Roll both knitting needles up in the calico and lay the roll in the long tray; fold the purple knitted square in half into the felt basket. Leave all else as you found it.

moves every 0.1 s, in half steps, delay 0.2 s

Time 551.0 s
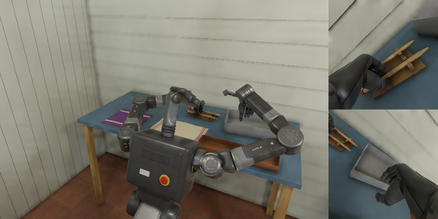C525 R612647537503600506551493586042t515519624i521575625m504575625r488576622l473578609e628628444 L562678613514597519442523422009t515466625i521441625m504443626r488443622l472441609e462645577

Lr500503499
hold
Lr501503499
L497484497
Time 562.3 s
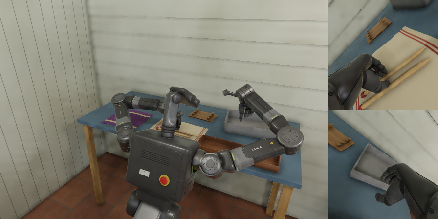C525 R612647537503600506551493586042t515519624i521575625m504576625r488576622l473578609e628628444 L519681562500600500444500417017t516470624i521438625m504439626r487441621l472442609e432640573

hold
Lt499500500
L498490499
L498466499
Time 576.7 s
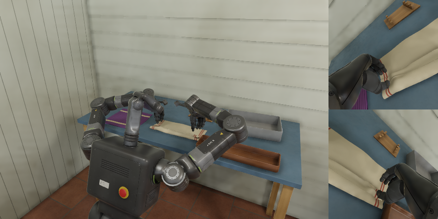C525 R547669548498600494545506589028t515526624i521568625m504568625r488569622l473571609e577623459 L493672574500600495454496411023t515472624i521434625m504434625r488434621l473432609e404641558

R578440497506500495500l500504500 L555490416510506467500
R561452498505500497500l499503500 L555498416511506466500
R536474499 L553506416511506466500
R513490500502500499500 L555508416511506466500
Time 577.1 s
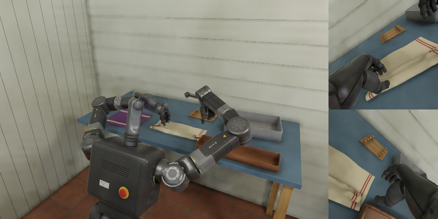C525 R563655548500600498545502589056t515511624i521582625m504582625r488582622l473583609e580622454 L505668558522598502451513414023t515472624i521434625m504434625r488434621l473432609e407640558

L554510418510506467500
L552510418510506467500e567520500
L546508426509506471500e564518497
L537506440508506475500e556518494
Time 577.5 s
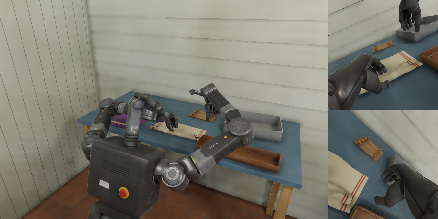C525 R568652548500600500545500589057t515511624i521583625m504583625r488583622l472585609e580622452 L517669541545589509453531417023t515472624i521434625m504434625r488434621l473432609e418644559

R496498499 L521504465505504485500
hold
hold
hold
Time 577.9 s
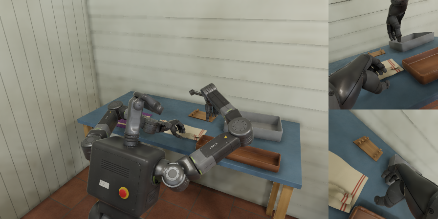C525 R568652548500600500545500589057t515511624i521583625m504583625r488583622l472585609e580622452 L526671529559580511457544421023t515472624i521434625m504434625r488434621l473432609e429647558

hold
hold
hold
R496496499
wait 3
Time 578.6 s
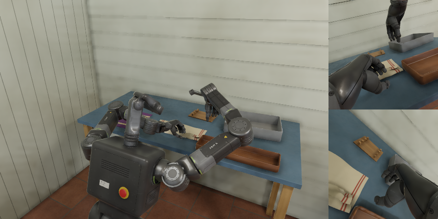C525 R568652548500600500545500589057t515511624i521583625m504583625r488583622l472585609e580622452 L526671529560580511457544421023t515472624i521434625m504434625r488434621l473432609e429647558

hold
Lt515495500i501489502m500495502r499499501
Lt539476492i502460497m499474505r499487503l498495500
Lt548458477i504443486m499442497r497464501l495485499
Lt533445462i504445476m500431481r496438487l490463490
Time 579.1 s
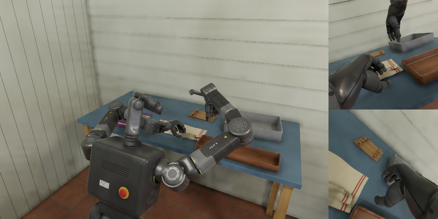C525 R567652548500600500545500589057t515511624i521583625m504583625r488583622l472585609e580622452 L526671529560580511457544421026t525469625i522426627m504430627r487432622l473432609e429647558

Lt501445457i503464476m501444472r496443478l489456480
Li501483486l493466479
Lt488485489i501492492r500487489l498485487
Lt493496499m500498497r500493493l500493493
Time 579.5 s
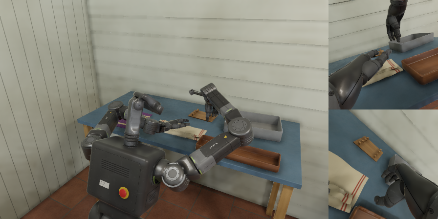C525 R567652548500600500545500589057t515511624i521583625m504583625r488583622l472585609e580622452 L526671529560580511457544421032t566404579i526362602m504352608r483365608l461388596e429647558

L498504499r500495495
L499532504500498500500t501500500
L500560508500496500500t501500500r500499498
L501576511500496500500r500498498e503548505
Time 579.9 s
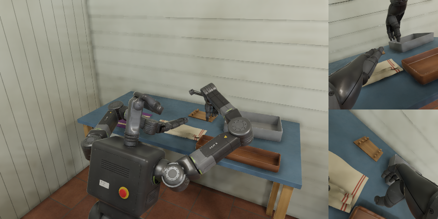C525 R567652548500600500545500589057t515511624i521583625m504583625r488583622l472585609e580622452 L526672530560579511457544421029t556396574i527357597m504347602r482355598l460377585e429647558

L499572510501496498500e501544502
L500560508t498500500r500499498e499538502
L501544509r500498498
L508522521t499500500
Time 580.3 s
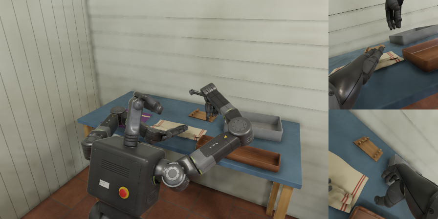C525 R567652548500600500545500589057t515511624i521583625m504583625r488583622l472585609e580622452 L526687532560579513459544420029t557396574i527357597m504347602r483355598l460377585e430656559

L512510535r500499498
L518506543r500498498l498503503
L518504545e487500502
L518504545r500499498l498504504e489498503
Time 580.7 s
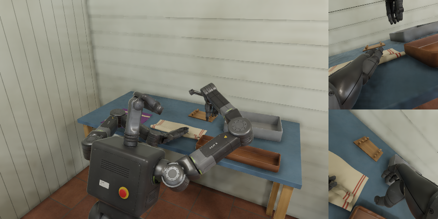C525 R567652548500600500545500589057t515511624i521583625m504583625r488583622l472585609e580622452 L529691537560579514459545421029t555396574i527357597m504347602r483356599l462375582e428660560

L518504545r499498498l497504504e491500501
L518504545
L516502543r500499498l497503504
L510490528r500498498l498503504
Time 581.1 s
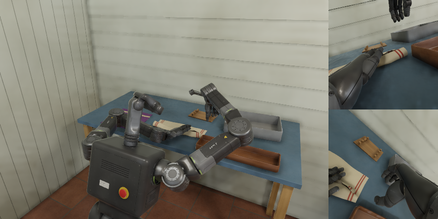C525 R567652548500600500546500589057t515511624i521583625m504583625r488583622l472585609e580622452 L533692546559579514459545421029t555396574i527357597m504347602r482356599l461377584e426659560

L504480514l498502502
L499472504r500499498
R498496499 L497466497r500498498l500499499
L495476494l501498498e498482499
